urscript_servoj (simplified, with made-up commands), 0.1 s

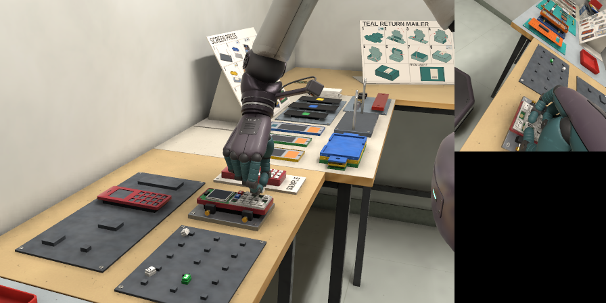R joints 13 46 -15 101 -136 -62 38, 436 -86 41, -9 -8 -99, 4 100 -8, 2, tips 18 34 106, 19 57 109, 6 45 63, -10 42 56, -22 42 51. Torso joints 684. Base. Camera 195 695 385, 35 -88 -31, -93 -37 1
servoj([0.2301, 0.7980, -0.2561, 1.7636, -2.3656, -1.0812, 0.6555])
rq_move(250)
set_thumb([0.018, 0.034, 0.106])
set_index([0.019, 0.057, 0.109])
set_middle([0.006, 0.045, 0.063])
set_ring([-0.010, 0.042, 0.056])
set_little([-0.022, 0.042, 0.051])
set_torso([0.684])
set_base([0.000, 0.000, 0.0000])

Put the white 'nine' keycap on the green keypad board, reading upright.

servoj([0.2280, 0.8018, -0.2562, 1.7645, -2.3628, -1.0736, 0.6557])
rq_move(255)
set_thumb([0.018, 0.038, 0.104])
set_index([0.020, 0.051, 0.106])
set_little([-0.022, 0.041, 0.051])
